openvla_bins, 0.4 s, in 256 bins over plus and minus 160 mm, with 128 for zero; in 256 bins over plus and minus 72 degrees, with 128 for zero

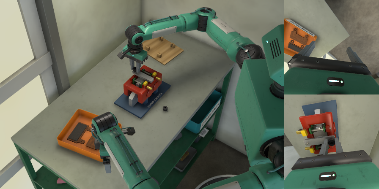R -33 -128 1785, 0 67 75, -84 -41 37, 23. L -128 242 1411, 0 67 74, 3 74 -67, 110. Base. Camera 1415, 0 -67 -74

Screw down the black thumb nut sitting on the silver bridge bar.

128 128 128 128 143 145 0 128 128 128 128 128 128 255 128 128 128
